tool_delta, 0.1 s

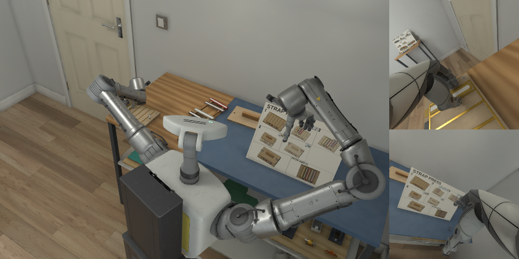R 413 854 1008, -1 100 -1, 77 1 64, 104, tips 9 -10 133, 25 112 135, 7 113 135, -11 113 131. L -333 1221 1645, 5 99 12, 82 3 -57, 30, tips 15 -28 134, 25 -74 135, 7 -74 135, -10 -43 71. Base. Camera 1258, 2 65 76, 100 -4 0

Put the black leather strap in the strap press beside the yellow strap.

R500500500t500500500i500500500r500500500 L502499490500500500501t500500500i500501500m500500500r500500500 B500500500
